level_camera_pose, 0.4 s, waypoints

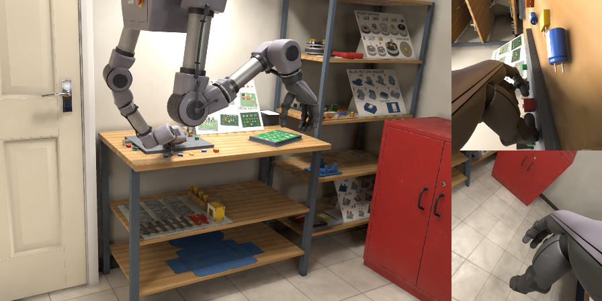R 222 281 1321, -15 98 -15, 85 21 49, 60, tips 15 9 125, 24 84 126, 5 84 125, -14 85 122, -36 84 110. L -216 539 1969, -41 54 73, -77 22 -60, 17, tips 15 -24 108, 23 -68 110, 5 -44 74, -11 -40 66, -27 -38 59. Base. Camera 564, 2 27 96, 100 -6 0
R555570580485598485585521549060t500500500i500500500m500500500r500500500l500500500 L446635742459554573423522440017t500500500i500500500m500500500r500500500l500500500 B500500500

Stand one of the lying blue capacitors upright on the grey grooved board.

Rm500499500r500501500 L447627740459554573423522440015t500499500i500501499
